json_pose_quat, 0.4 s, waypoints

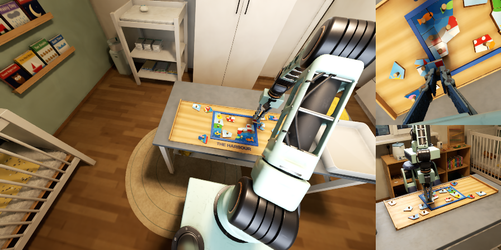R 559 -169 77, 0 0 -100, 22 98 0, 11. Base. Camera -10 149 727, 54 11 -83, 20 -98 0
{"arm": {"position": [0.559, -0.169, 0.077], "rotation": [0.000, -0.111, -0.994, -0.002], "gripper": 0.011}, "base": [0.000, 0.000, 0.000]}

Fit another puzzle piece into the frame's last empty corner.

{"arm": {"position": [0.568, -0.146, 0.054], "rotation": [0.002, -0.040, -0.999, -0.004], "gripper": 0.000}}
